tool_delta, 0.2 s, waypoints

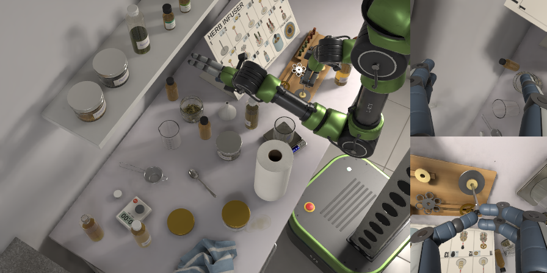R 290 1477 1058, -28 96 -8, -22 -14 -96, 0, tips 0 -10 130, 12 10 131, -12 6 130. L -53 1283 969, -73 36 59, 50 86 10, 126, tips 0 75 145, 12 -74 147, -12 -74 147. Base. Camera 1588, -4 87 49, 100 5 0

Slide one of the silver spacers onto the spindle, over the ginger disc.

R504498515t500502499i500496498m500500500 L500500500500500500500 B500499500
